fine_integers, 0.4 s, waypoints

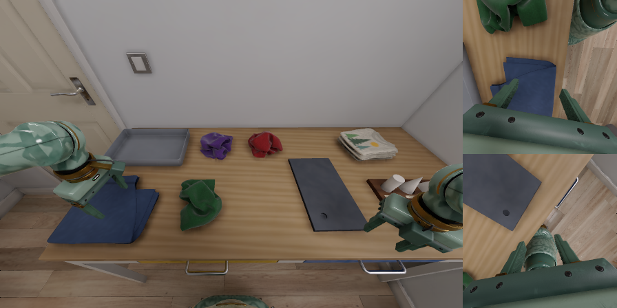R 275 -380 170, -1 0 -100, -66 -75 0, 57. L 366 334 191, -1 0 -100, -98 21 1, 83. Base. Head 0 46. Camera 146 0 597, 70 0 -72, 0 -100 0
27478,-38049,17045,29349,-11140,-93,5733,36635,33384,19097,19701,-24357,-178,8300,0,0,0,-13,7998

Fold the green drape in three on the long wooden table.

27469,-38039,17046,29355,-11144,-98,5733,43521,26809,17686,17180,-26299,-116,7000,-5,-12,-2,-15,7998
